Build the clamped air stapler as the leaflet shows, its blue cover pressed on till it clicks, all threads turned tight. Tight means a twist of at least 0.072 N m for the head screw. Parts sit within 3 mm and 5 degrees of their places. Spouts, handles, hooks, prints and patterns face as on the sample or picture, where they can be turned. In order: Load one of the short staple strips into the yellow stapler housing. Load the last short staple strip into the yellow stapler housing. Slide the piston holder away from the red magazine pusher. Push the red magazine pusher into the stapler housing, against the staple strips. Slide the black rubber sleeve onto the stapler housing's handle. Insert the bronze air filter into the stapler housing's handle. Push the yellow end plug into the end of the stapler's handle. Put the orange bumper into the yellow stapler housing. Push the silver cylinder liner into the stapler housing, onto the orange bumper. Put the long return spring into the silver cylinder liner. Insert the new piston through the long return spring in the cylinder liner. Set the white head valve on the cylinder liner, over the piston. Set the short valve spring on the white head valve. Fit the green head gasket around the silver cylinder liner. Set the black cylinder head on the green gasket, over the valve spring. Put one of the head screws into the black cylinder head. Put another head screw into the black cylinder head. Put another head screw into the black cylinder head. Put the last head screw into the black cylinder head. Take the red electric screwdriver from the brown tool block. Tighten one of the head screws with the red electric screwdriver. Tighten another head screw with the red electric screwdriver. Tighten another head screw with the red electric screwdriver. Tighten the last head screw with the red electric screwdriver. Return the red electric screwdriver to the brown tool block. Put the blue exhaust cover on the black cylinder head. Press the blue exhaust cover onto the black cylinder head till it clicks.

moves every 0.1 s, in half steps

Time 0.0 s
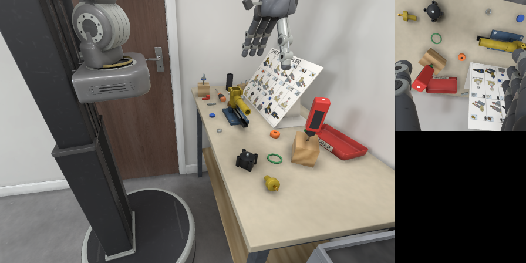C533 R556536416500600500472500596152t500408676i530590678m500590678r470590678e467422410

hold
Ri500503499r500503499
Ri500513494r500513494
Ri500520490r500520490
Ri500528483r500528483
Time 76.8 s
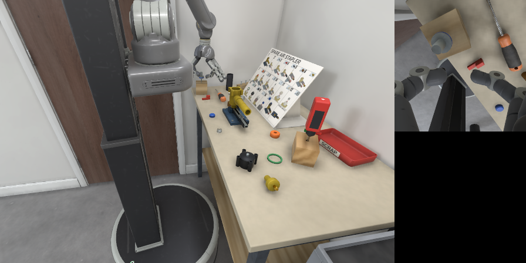C533 R508590538495600500588505453033t500469657i530623658m500525660r470625656e466446493

R508500471496534506500t500503501m500499500r500499501
R510502470496534506500t500505499i500499500m500497498r500496503e501502502
R509502473496536506500t500499500i500501499m500499500r500500501
R509502475496536506500t500502499i500501499m500495498r500498502
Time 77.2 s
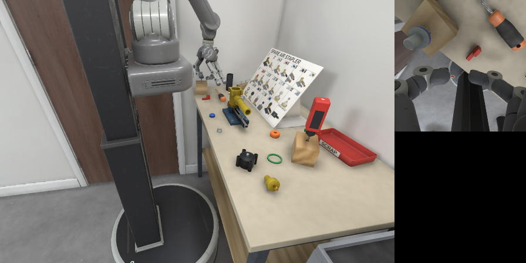C533 R510591533490600499574507433026t500473658i530621660m500522659r470623658e466446493

R511504478495536504500t500502500i500504496m500501501r500502498
R512504480495534504500i500503497m500497499r500500501
R509504484493534505500i500505496m500502501r500502499
R509506486493536505500m500502501
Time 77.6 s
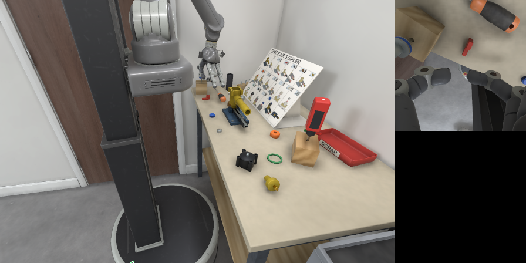C533 R512591528486599499553506415023t500474658i530620661m500520659r470624658e467448495

R511506489493536505500
R510506492493534505500i500501499
R510506494491534506500r500501499
R511508496491534506500
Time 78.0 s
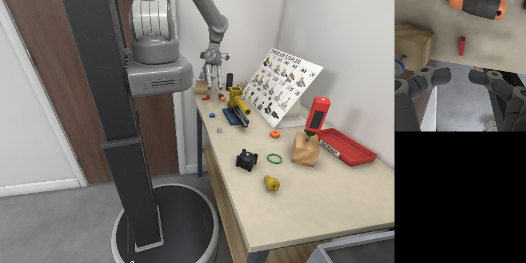C533 R514593526482598498528503404025t500475658i530625657m500522660r470623658e468451497

R509510496491534506500
R509510496491534504500
R511510500491534504500
R509512501491534504500
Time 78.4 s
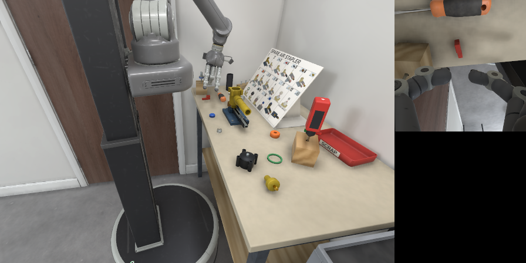C533 R516595525478597496501496400025t500475658i530625657m500523660r470623658e469456501

R510512503491532504500
R508510503493526503500e498526518
R504508500494518502500
R501506502496512501500
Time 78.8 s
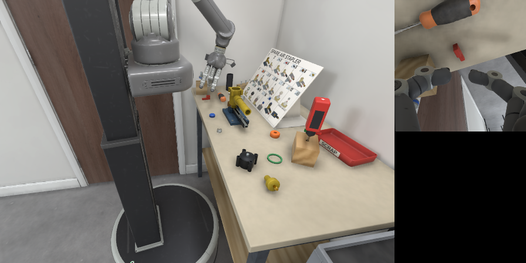C533 R518597526474596495478489403025t500475658i530625657m500523660r470623658e470461505

hold
R502500499500502500500
hold
hold
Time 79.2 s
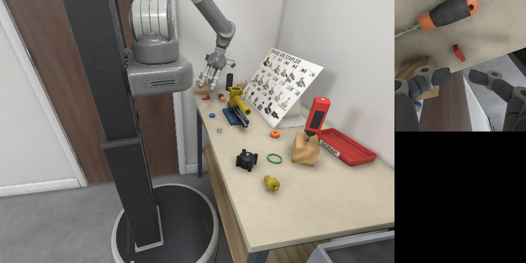C533 R518598526474596495475488404025t500475658i530625657m500523660r470623658e470462505

R497518499
R493536499
R493548499
R493550499
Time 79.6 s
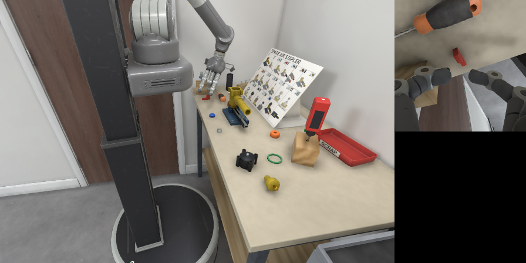C533 R517603526474596495475488404025t500475658i530625657m500523660r470623658e471466508

R495542498
R495530498
R497524499
R498520501
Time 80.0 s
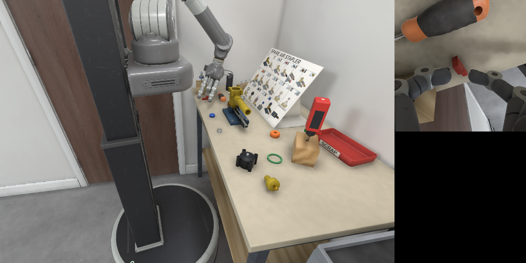C533 R516611525474596495475488404025t500475658i530625657m500523660r470623658e472471510

R498512501
hold
hold
hold
Rt500504500m500496500
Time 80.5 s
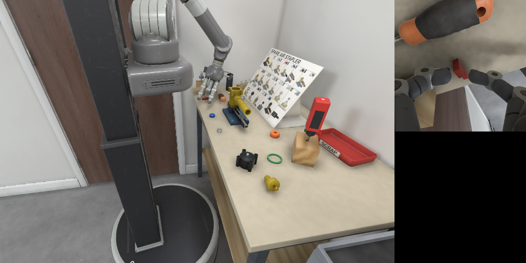C533 R516614525474596495475488404025t500475658i530625657m500523660r470623658e472472511

Rt500505500m500495500
Rm500495500
Rt500504500m500495500
Rm500495500
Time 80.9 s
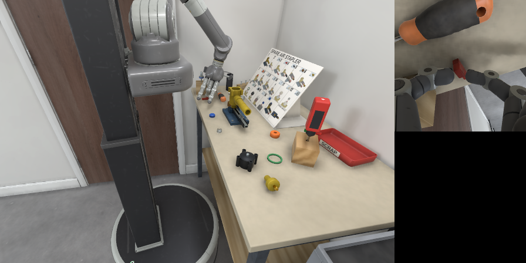C533 R516614525474596495475488404016t500479658i530625657m500518660r470623658e472472511

Rt500503500m500495500
Rt500504500m500495500
Rt500504500m500495500
Rt500504500m500495500
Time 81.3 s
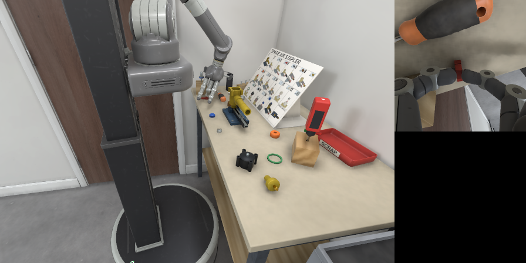C533 R516614525474596495475488404006t500483658i530625657m500512660r470623658e472472511

Rt500500499m500499500
Rt500501498i500498502m500497497r500499500
Rt500502498i500493506m500495497r500496504
Ri500493506m500497498r500494505
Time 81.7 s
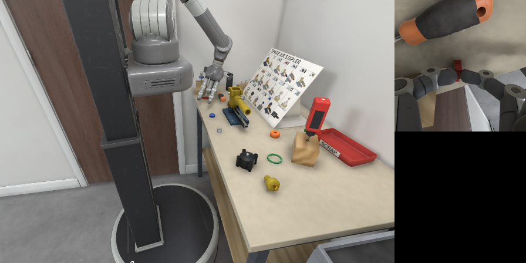C533 R516614525474596495475488404005t500483657i530623659m500511660r470620661e472472511

Ri500493506r500496503
Ri500494505m500497499
Ri500496503r500497502
Ri500498501r500496503
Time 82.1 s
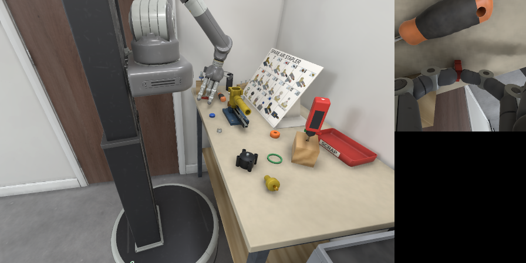C533 R516614525474596495475488404004t500483657i530616665m500511660r470616664e472472511

R500498500r500495503
R500490500i500502498r500495503
R499478498t500503499i500504497m500496498r500496502
R499462498r500495503
